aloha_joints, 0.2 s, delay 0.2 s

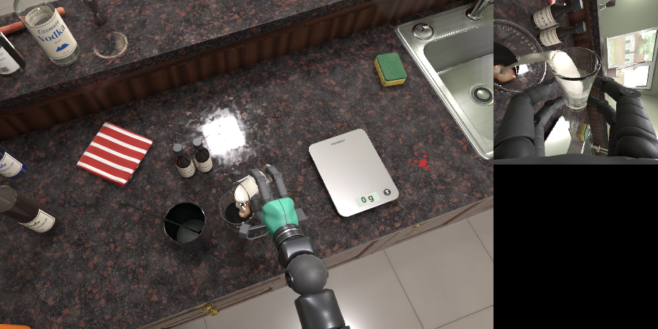R joints 4 108 146 14 -21 -4, 1013 -52 155, 94 1 -34, 34 -18 92, 37, tips 19 -26 146, 18 27 146, -18 25 146, -18 -24 146. Torso joints 819. Camera 709 58 952, 40 -11 -91, -33 -94 -4
[0.076, 0.108, 0.146, 0.246, -0.360, -0.073, 0.29, 0.019, -0.026, 0.146, 0.018, 0.027, 0.146, -0.018, 0.025, 0.146, -0.018, -0.024, 0.146, 0.819]

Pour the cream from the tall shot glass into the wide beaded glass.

[0.067, 0.109, 0.146, 0.217, -0.348, -0.326, 0.18, 0.018, -0.012, 0.142, 0.018, 0.006, 0.140, -0.018, 0.005, 0.139, -0.018, -0.006, 0.140, 0.820]
